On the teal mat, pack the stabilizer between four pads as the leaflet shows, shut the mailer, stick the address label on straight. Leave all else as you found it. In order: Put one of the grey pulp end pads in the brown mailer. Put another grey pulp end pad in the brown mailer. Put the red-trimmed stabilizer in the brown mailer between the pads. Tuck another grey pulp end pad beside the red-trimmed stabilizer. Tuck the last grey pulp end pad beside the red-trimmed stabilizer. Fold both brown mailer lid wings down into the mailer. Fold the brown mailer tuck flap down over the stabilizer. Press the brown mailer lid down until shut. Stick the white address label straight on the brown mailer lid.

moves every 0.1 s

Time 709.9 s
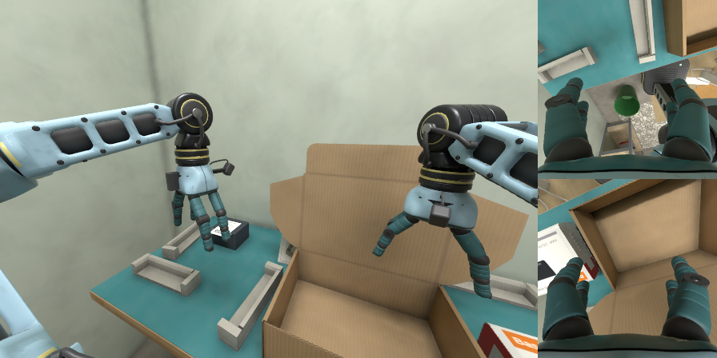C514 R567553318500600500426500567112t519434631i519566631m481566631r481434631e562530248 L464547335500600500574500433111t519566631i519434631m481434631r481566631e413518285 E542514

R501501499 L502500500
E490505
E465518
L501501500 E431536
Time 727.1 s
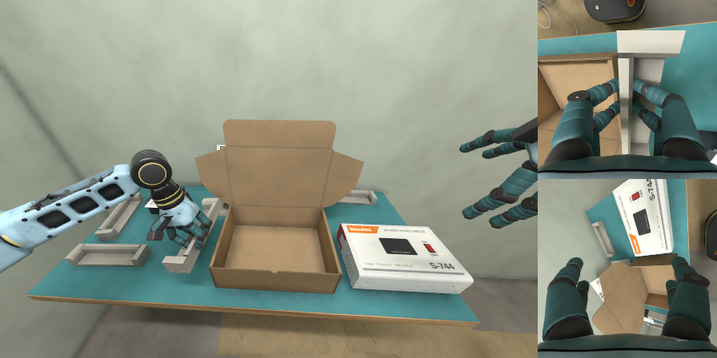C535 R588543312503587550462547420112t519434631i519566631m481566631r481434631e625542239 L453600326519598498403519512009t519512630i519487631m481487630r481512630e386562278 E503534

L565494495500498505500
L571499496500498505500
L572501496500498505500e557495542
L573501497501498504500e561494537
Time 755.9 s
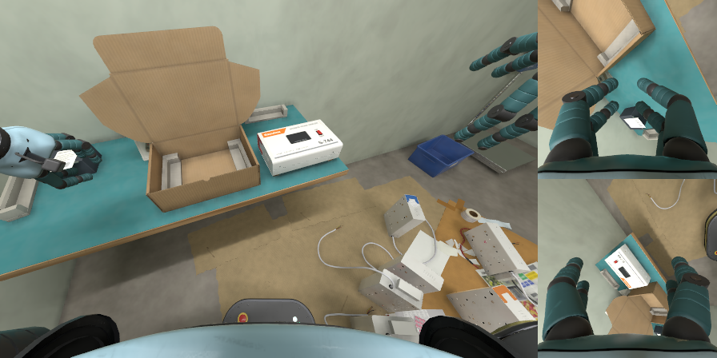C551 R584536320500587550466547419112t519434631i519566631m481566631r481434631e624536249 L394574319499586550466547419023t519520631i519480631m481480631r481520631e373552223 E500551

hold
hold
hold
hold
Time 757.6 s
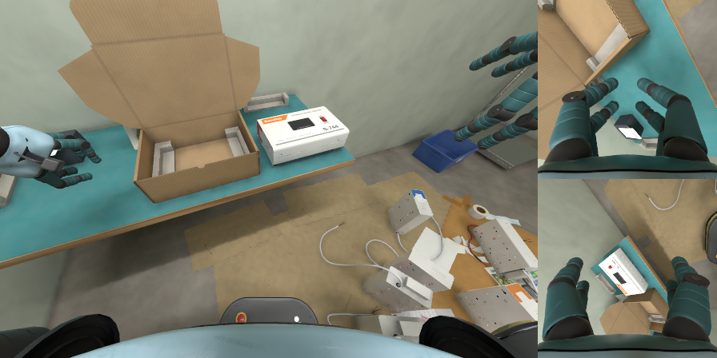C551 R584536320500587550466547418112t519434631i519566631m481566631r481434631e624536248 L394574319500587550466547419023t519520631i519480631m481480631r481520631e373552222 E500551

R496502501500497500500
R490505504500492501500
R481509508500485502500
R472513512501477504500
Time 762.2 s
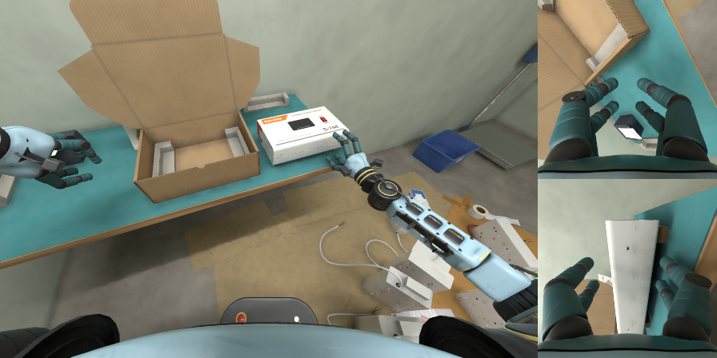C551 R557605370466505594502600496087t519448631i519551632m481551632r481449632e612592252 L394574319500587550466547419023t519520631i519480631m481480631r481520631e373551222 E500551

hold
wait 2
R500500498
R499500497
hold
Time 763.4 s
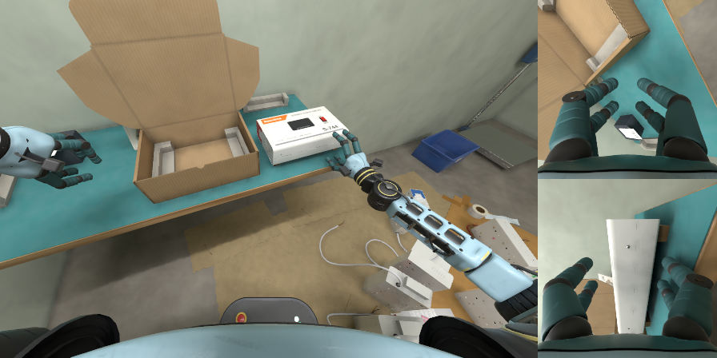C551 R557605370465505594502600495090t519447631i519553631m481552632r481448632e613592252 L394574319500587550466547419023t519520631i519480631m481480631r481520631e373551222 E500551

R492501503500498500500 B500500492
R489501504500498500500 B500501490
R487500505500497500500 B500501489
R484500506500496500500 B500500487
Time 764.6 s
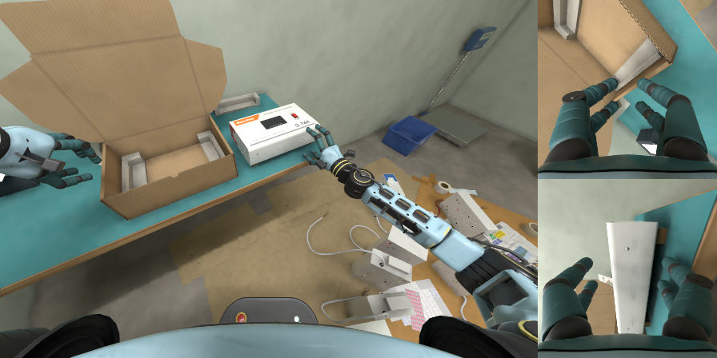C552 R535605377452505588502600496090t519447631i519553631m481553632r481448632e605594266 L394574319500587550466547419023t519520631i519480631m481480631r481520631e373551221 E500551

R471500506500494500500 B500501477
R470500506500494500500 B500501477
R469500506500494499500 B500501477
R471500505500495499500 B499501477
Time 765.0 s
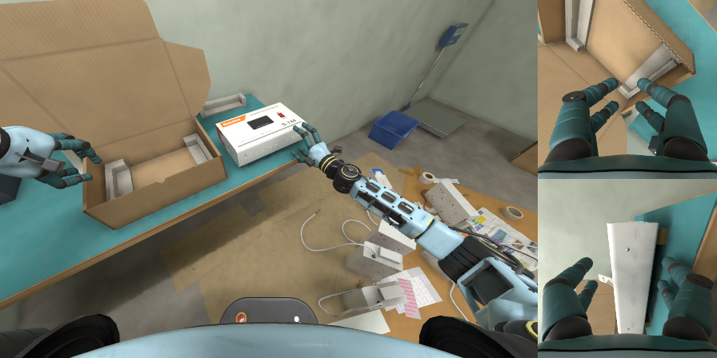C551 R524605379446505584503600496090t519447631i519553631m481553632r481448632e600594272 L394574319500587550466547419023t519520631i519480631m481480631r481520631e373551221 E500551

R471500504500495500500 B499501478
R472500502500495500500 B500501479
R474501503500495500500 B500501481
R476501502499495500500 B500501482
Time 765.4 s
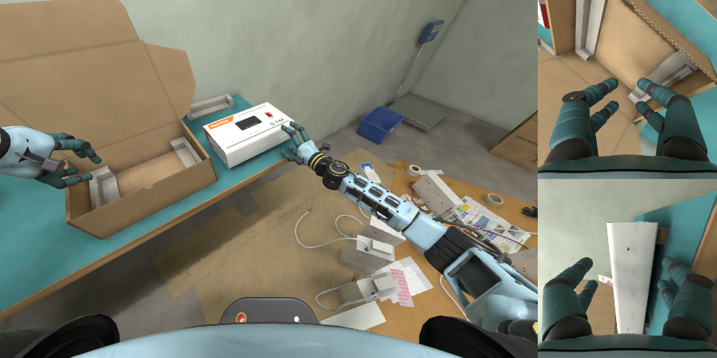C552 R514605380441505580503600497090t519447631i519553631m481553632r481448632e595594277 L394574319500587550466547418023t519520631i519480631m481480631r481520631e373551221 E500551

R478500501500495500500 B500500483
R480500501500496500500 B500500485
R483500501500497500500 B500500487
R485500500500497500500 B500501489
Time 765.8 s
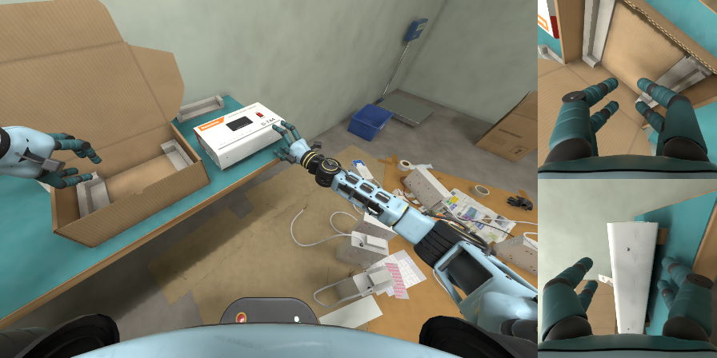C551 R507605381437505578503600496090t519447631i519553631m481553632r481448632e591594280 L394574319500587550466547419023t519520631i519480631m481480631r481520631e373551221 E500551

R488501500 B500501492
R491500500500498500500 B500500494
R494500500 B500500496
hold
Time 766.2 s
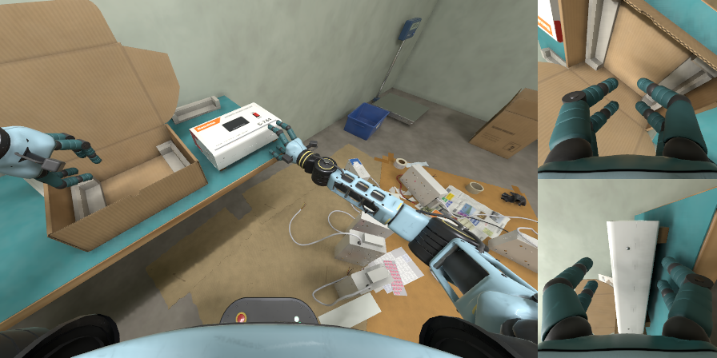C551 R504605381435505576503600497090t519447631i519553631m481553632r481448632e589594281 L394574319500587550466547419023t519520631i519480631m481480631r481520631e373551222 E500551

R499501499
hold
hold
hold
L518501506497506512500t500510500i500489500m500490500r500511500
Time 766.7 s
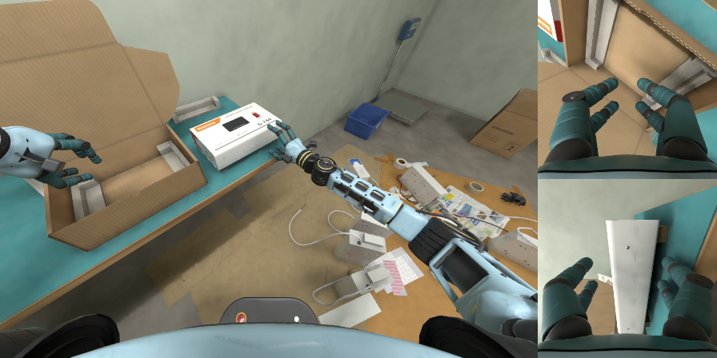C551 R504605381435505576503600496090t519447631i519553631m481553632r481448632e589594282 L394574319500587550466547419023t519520631i519480631m481480631r481520631e373551222 E500551

L535501514494513524500t500522500i500477500m500478500r500523500
L548501520492518533500t500531500i500468500m500469500r500532500
L551502521492519535500m500475500r500525500
L552502521492519536500
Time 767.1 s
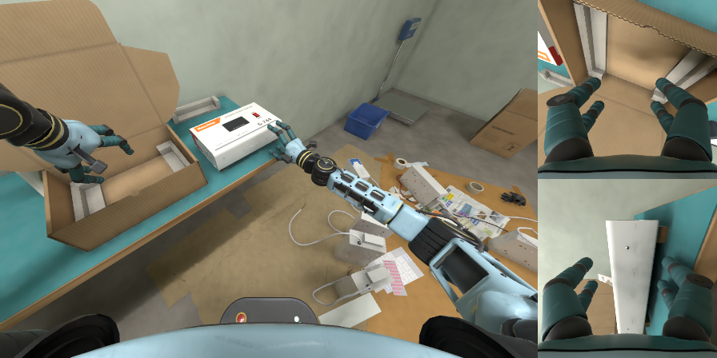C552 R504605381435505576503600496090t519447631i519553631m481553632r481448632e589594281 L407575325479587544439524424079t519549632i519453632m481454632r481547632e372549244 E500551

L552502520492518536500e528496591
L552502520492518536500e538493586
L553502520492519536500e545478575
L553503520491519535500e553461564
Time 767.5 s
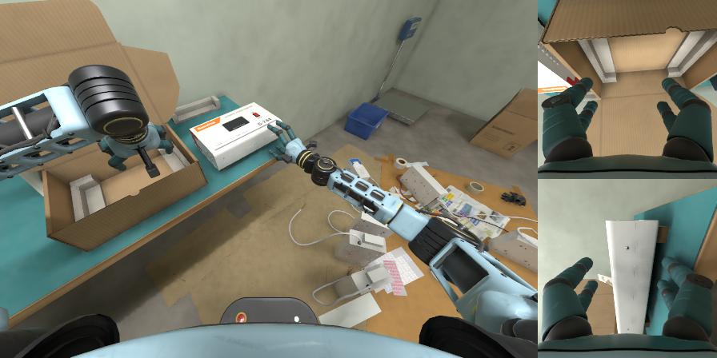C552 R504605381435505576503600496090t519447631i519553631m481553632r481448632e589594281 L422575331456579542423491437089t519553631i519447632m481448631r481553631e383547274 E500551

L551503519492519536500e562451554
L549502519492519536500e568451544
R500500499 L549502519492519536500e574454535
L549503519491519535500e580458526
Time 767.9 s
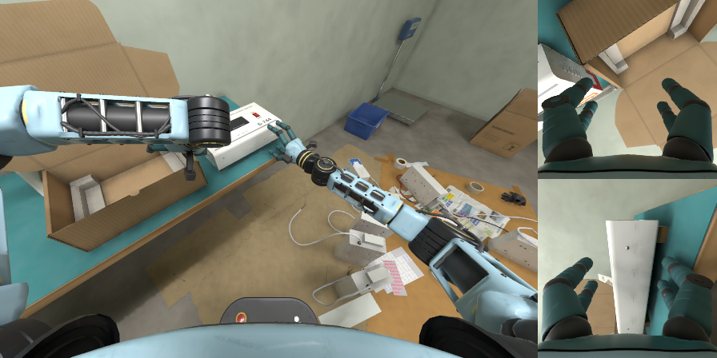C552 R504605381435505576503600496090t519447631i519553631m481553632r481448632e589594281 L441576340433557548426445461089t519553631i519447631m481448631r481553631e406530292 E500551

L550504519491520535500e585463517
L550504518491520535500e587468507
L549504518491520535500e584480501
L549505519491519534500e574496500
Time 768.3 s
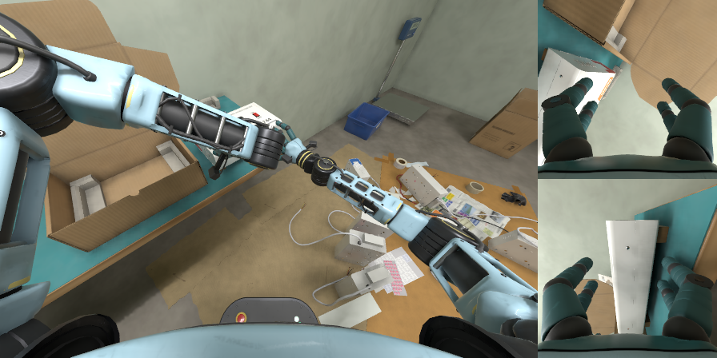C552 R504605381435505576503600496090t519447631i519553631m481553632r481448632e589594281 L458576347426531560451414484089t519553631i519447631m481448631r481553631e436519296 E500551

L548508519491519534500e564509500
L544516517490519533500e551520502
L537524515491518530500e541526503
L525537511494513520500e529532506
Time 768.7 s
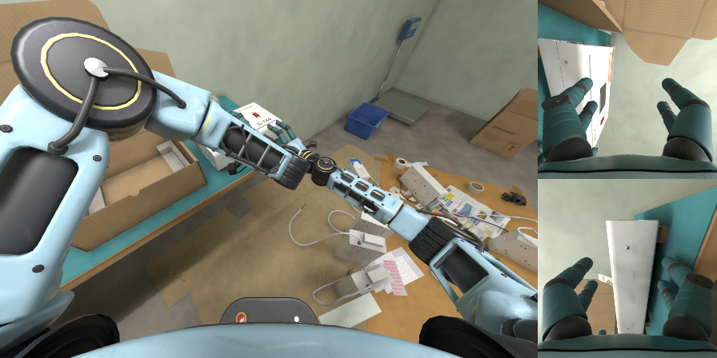C552 R504605381435505576503600496090t519447631i519553631m481553632r481448632e589594281 L472578353431511571483401499089t519553631i519447631m481448631r481553631e456524297 E500551

L515549509497507510500e517544511
L505562506498503503500e503559516
L499567504e496565515
L497552501e494547509
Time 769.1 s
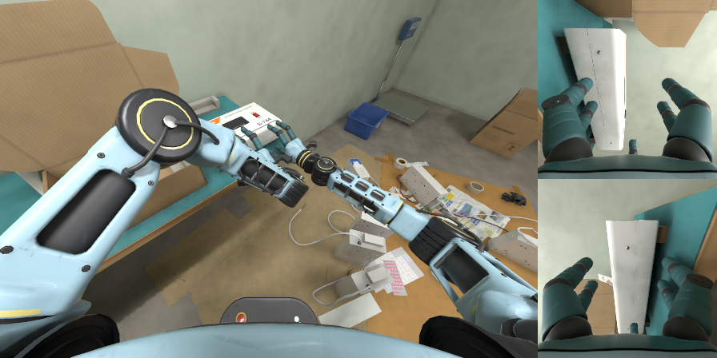C552 R504605381435505576503600496090t519447631i519553631m481553632r481448632e589594281 L477597358435504576498400503089t519553631i519447631m481448631r481553631e460542301 E500551

L497529499
hold
hold
hold
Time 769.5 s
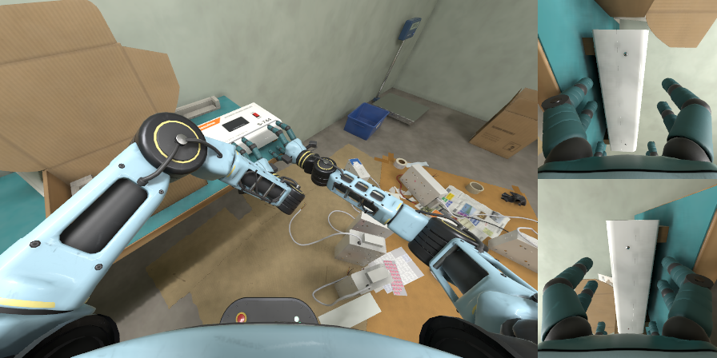C552 R504605381435505576503600496090t519447631i519553631m481553632r481448632e589594281 L476605358436504577497400504089t519553631i519447631m481448631r481553631e460548302 E500551

hold
hold
R492500505 L491502504500499499500
R485501512500499500500 L482503510
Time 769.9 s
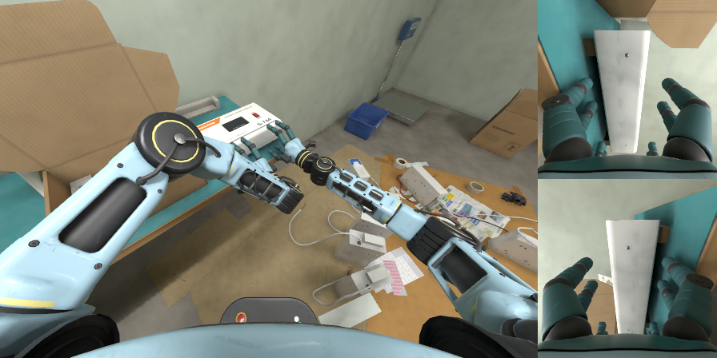C551 R502605382435505576503600496090t519447631i519553631m481553632r481448632e588594282 L475605358436505576497400504089t519553631i519447631m481448631r481553631e459548302 E500551

R479502519 L476503516
R478502522 L476502520500499500500
R479501523 L478502522e485502503
R479501523 L479502523e482507504
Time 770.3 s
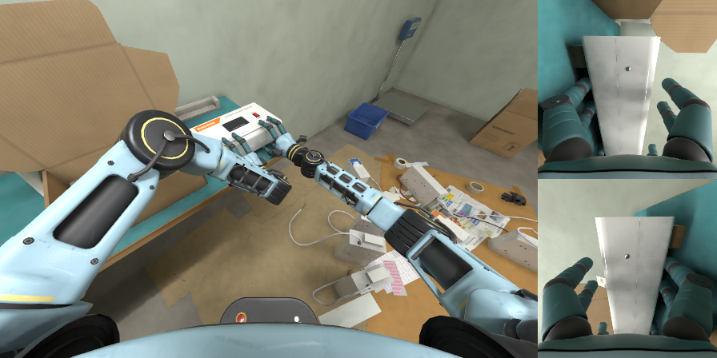C552 R495605390434505575503600497090t519447631i519553631m481553632r481448632e578595287 L467605366435505575496400504089t519553631i519447631m481448631r481553631e454548303 E500551

R480501523 L480502523e482509504
R481501521 L481502521e483507503
R486501514 L487501514e487506502
Le493504501
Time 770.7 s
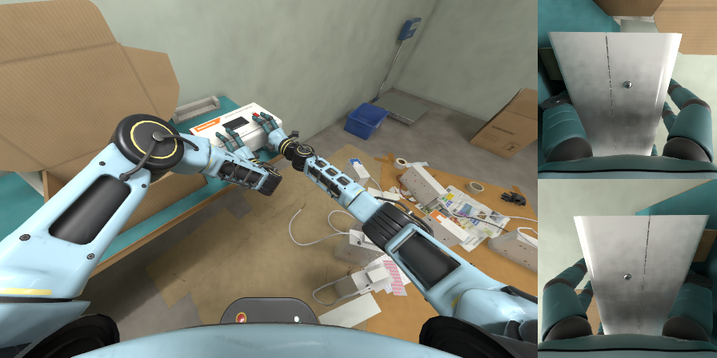C552 R490606396434505575503600496090t519447631i519553631m481553631r481448632e566594290 L462606372434506575496400504089t519553631i519447631m481448631r481553631e449551304 E500551

L497501502m500499500
hold
Rm500499500
R498500501500500500500i500499500
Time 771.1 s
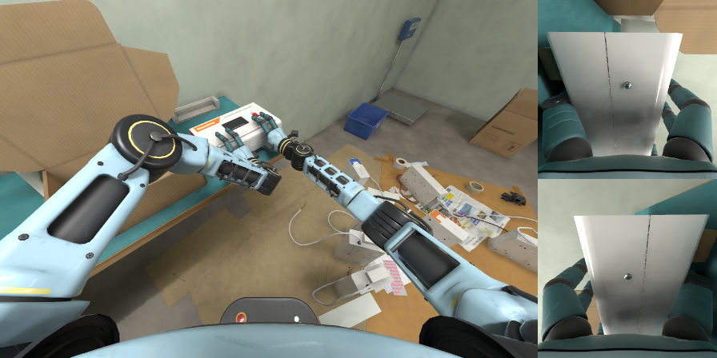C551 R489606397435505576503600496090t519447631i519554631m481554631r481448632e565594291 L461606373435506576496400505090t519553631i519447631m481447631r481553631e447551305 E500551

hold
Li500501500
Li500501500
Rt500505500r500504500 Lt500496500i500499500r500496500
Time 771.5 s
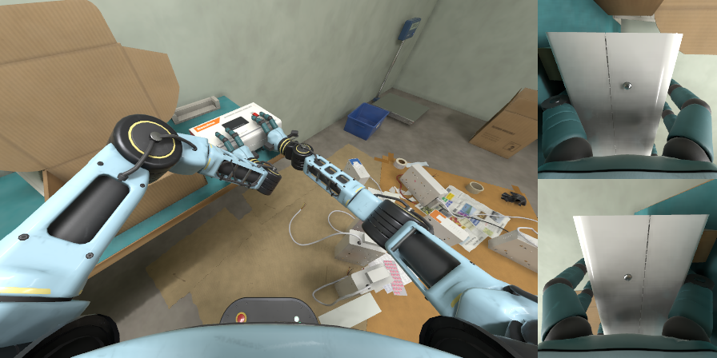C551 R489606397435506575504600495090t519447631i519553631m481553631r481448632e566593292 L461606373435506576496400505089t519553631i519447631m481447631r481553631e447551305 E500551

hold
Rt500505500 Lt500496500
Rt500505500r500504500 Lt500496500r500496500
Rt500505500 Lt500496500r500496500
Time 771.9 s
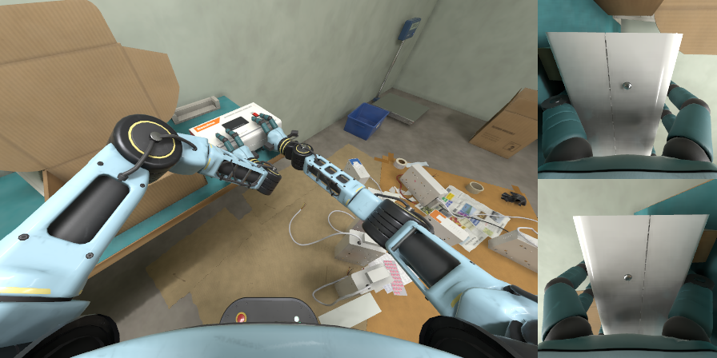C551 R489606397435506575504600495083t519454631i519553631m481553631r481452632e566593292 L461606373435506576496400505085t519548631i519446631m481447631r481548631e447551305 E500551

Rt500505500r500504500 Lt500496500r500496500
R498500500t500505500r500504500 Lt500496500r500496500
Rt500505500r500504500 Lt500496500r500496500
Rt500505500r500504500 Lt500496500r500496500
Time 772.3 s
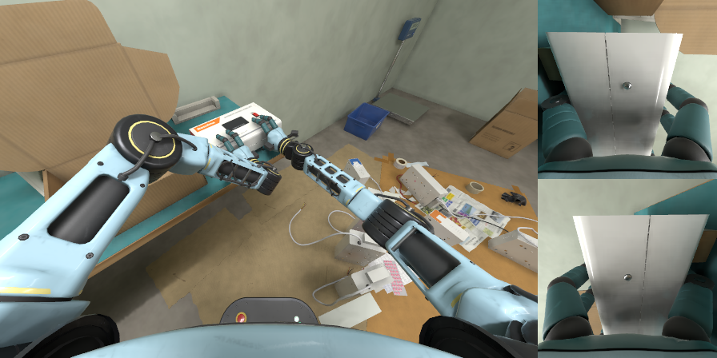C551 R489606397435506575504600495078t519459631i519553631m481553631r481455631e566593292 L461606373435506576496400505080t519543631i519446631m481447631r481545631e447551305 E500551

Rt500505500r500504500 Lt500495500r500496500
Rt500499500r500504500 Lt500495500r500496500
Rt500499500r500504500 Lt500495500r500496500
Rr500504500 Lt500501500r500496500
Rr500504500 Lr500495500
Rt500506499i500490501m500490501r500509499 Lt500494499i500510501m500510501r500491499
hold
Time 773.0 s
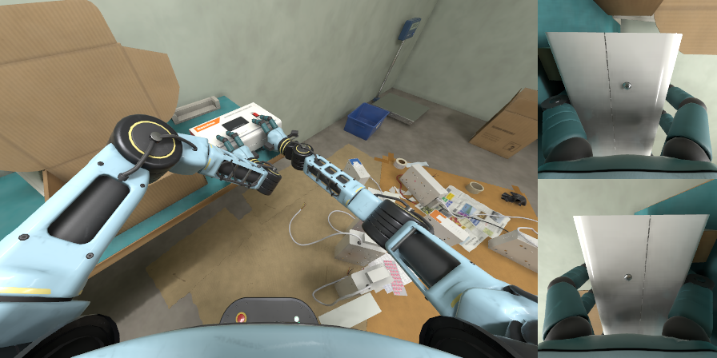C551 R489606397435506575504600495076t519460631i519552631m481552631r481460631e566593292 L461606373435506576496400504077t519540631i519447631m481447631r481539631e447551305 E500551

Rt500506500 Li500509501
Rr500510499 Lt500493500i500508501r500490499
R498496500t500507500i500493501m500494501r500511499 L498497500t500492500i500509501m500506501r500488499
R498488500t500508500i500492501m500492501r500513499 L498490500t500491499i500511501m500508501r500486498
